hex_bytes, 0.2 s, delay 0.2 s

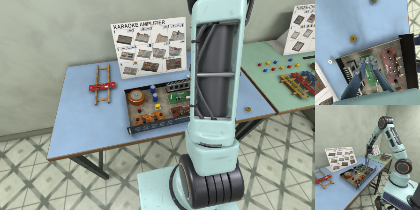R 196 577 518, 0 100 0, 19 0 -98, 14. Base. Camera 644, 0 81 59, 100 0 0

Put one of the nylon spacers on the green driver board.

7FA7FE838800800800FFF800800800
